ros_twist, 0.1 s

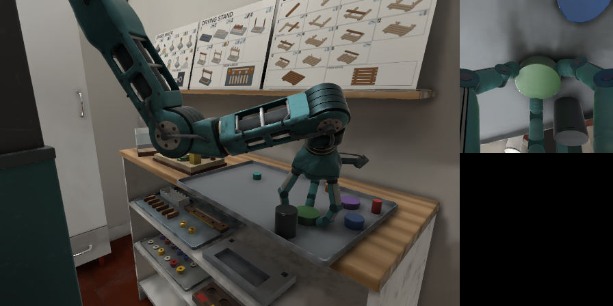R 289 -372 24, 5 13 -99, -99 -16 -7, 49, tips 0 -30 151, 30 17 152, -29 17 152. Camera -217 -525 287, 79 55 -25, 57 -82 -1

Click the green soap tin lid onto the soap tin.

twist: {linear: {x: 0.014, y: 0.028, z: 0.038}, angular: {x: 0.00, y: 0.00, z: 0.00}}
gripper: {position: 0.034}
thumb: {thumb_x: 0.000, thumb_y: 0.000, thumb_z: 0.000}
index: {index_x: 0.000, index_y: 0.000, index_z: 0.000}
middle: {middle_x: 0.000, middle_y: 0.000, middle_z: 0.000}
